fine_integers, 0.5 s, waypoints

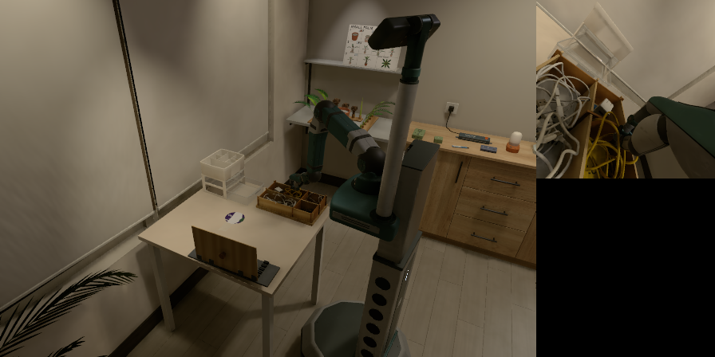R 550 -241 76, 21 -19 -96, 90 -36 27, 0, tips 14 42 124, 24 46 124, 5 49 125. Base. Camera -329 1239 1151, 50 -70 -51, -82 -58 0
54964,-24119,7600,23785,15910,1006,0,1443,4221,12413,2392,4634,12442,501,4921,12545,0,0,0

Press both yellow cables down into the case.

53853,-23337,6095,23162,17575,-781,0,1689,5798,11745,2144,4037,12187,499,4137,12045,7,-4,-2
